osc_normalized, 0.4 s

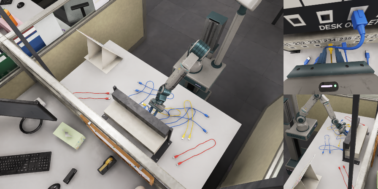R 649 11 95, 70 -1 -72, -2 -100 -1, 28. Base. Camera 1088 348 1431, -35 -33 -88, -63 77 -4

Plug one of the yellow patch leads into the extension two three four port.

[-0.129, 0.003, 0.098, 0.000, 0.000, 0.000, 0.50, 0.000, 0.000, 0.000]
